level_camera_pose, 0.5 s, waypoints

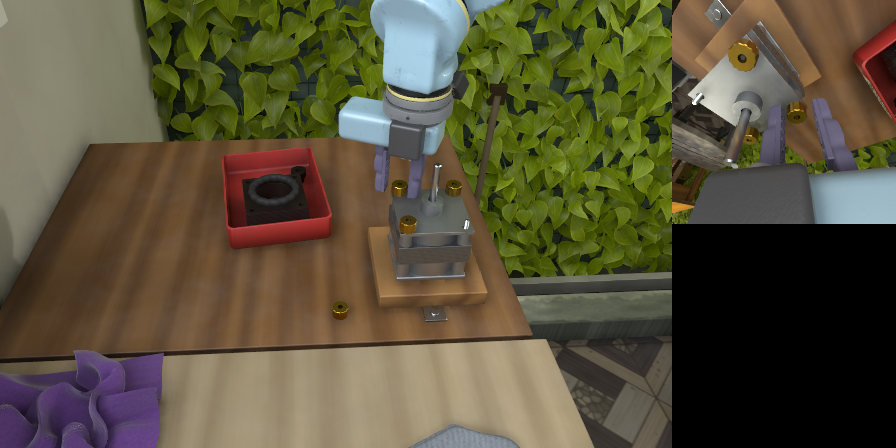R 83 356 505, 1 100 -1, -93 1 37, 26. Camera 463, 0 63 77, 100 -1 0
R521589376501600499407501537026

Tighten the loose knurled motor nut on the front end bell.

R520589379501600499411500454000
